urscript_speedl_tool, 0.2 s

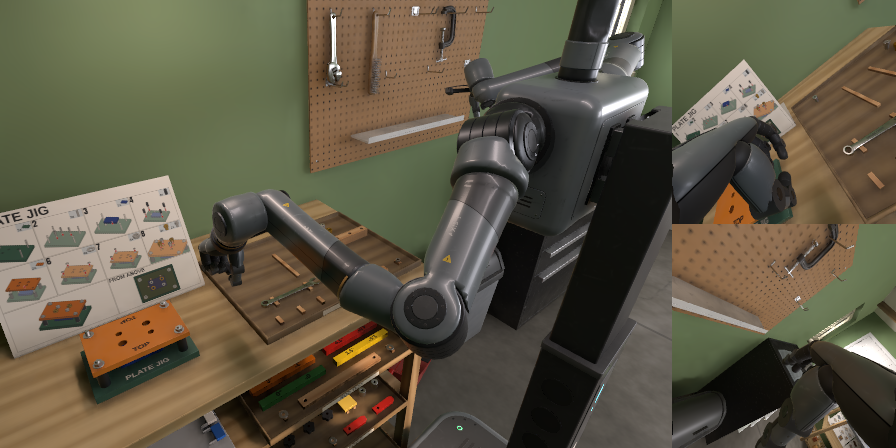R 484 355 1393, 30 93 20, 27 -29 92, 96, tips 17 -13 122, 29 106 123, 6 107 125, -18 107 121. L -218 527 704, -1 100 -1, 65 0 -76, 7, tips 17 -29 107, 25 -63 109, 6 -44 75, -13 -40 67. Base. Camera 687, 1 49 87, 100 -1 0

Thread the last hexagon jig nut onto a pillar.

speedl(in_tool([0.000, 0.000, 0.000, 0.00, 0.00, 0.00]), a=5) # right
rq_move(0) # right
set_thumb([0.000, 0.000, 0.000]) # right
set_index([0.000, 0.000, 0.000]) # right
set_middle([0.000, 0.000, 0.000]) # right
set_ring([0.000, 0.000, 0.000]) # right
speedl(in_tool([0.235, 0.018, 0.040, 0.01, -0.01, 0.52]), a=5) # left
rq_move(235) # left
set_thumb([0.000, 0.000, 0.000]) # left
set_index([0.000, 0.000, 0.000]) # left
set_middle([0.000, 0.000, 0.000]) # left
set_ring([0.000, 0.000, 0.000]) # left
set_base([0.000, 0.000, 0.00])
